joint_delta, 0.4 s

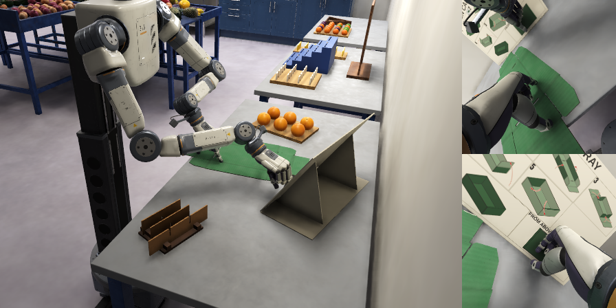R joints 25 12 -32 80 -17 -62 54, 657 -173 889, 24 -8 -97, 92 -30 25, 9, tips 15 28 125, 16 61 125, 7 43 75, -10 40 66, -21 39 60. L joints 39 22 -95 115 1 -88 75, 352 -6 864, 2 13 -99, -95 32 2, 62, tips 15 2 123, 16 -106 124, 6 -44 74, -10 -40 66, -22 -39 60. Torso joints 829. Base. Camera 700 -1262 1624, -17 85 -50, 97 22 4

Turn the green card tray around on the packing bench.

R549485458424509513535512t500499500i498524502m500500500r500500500l500500500 L489508481484468523511505t503505500i500496498m500500500r499500500l501500500 T498 B500500500
